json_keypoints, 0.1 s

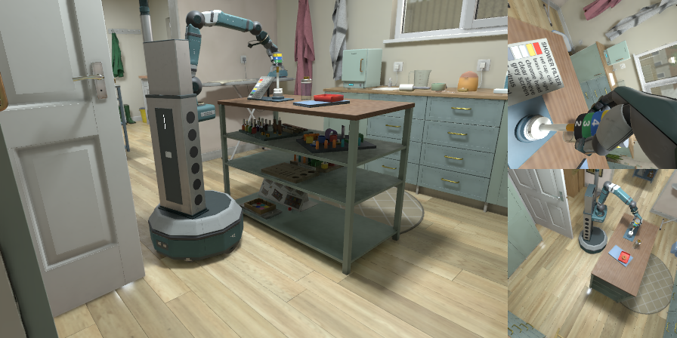R 523 -276 1049, -1 -41 -91, 100 -3 0, 46, tips 15 14 125, 21 75 125, 4 75 126. Base. Camera -1295 -1373 1050, 77 55 -30, 57 -82 -4
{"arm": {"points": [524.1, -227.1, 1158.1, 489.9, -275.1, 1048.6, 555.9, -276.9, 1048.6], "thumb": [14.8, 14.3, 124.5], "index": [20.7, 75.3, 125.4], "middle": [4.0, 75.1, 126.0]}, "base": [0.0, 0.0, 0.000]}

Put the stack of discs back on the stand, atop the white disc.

{"arm": {"points": [525.0, -225.4, 1155.1, 498.1, -273.7, 1045.5, 549.3, -275.1, 1045.6], "thumb": [15.2, 31.1, 122.4], "index": [20.5, 68.3, 124.4], "middle": [3.8, 65.3, 123.3]}}
